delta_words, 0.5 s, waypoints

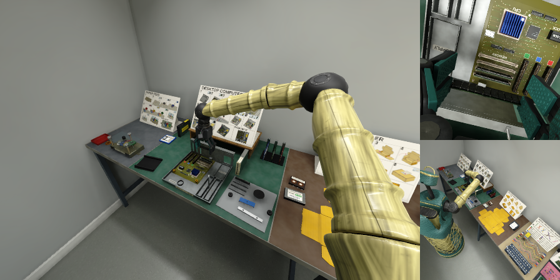R -31 559 712, 1 100 -1, -87 1 49, 87. Base. Head -10 35. Camera 728, 0 57 82, 100 0 0

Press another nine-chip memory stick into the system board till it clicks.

R left 16 down 96 away 12 tipaway 1 close 10 B500500500 E501500
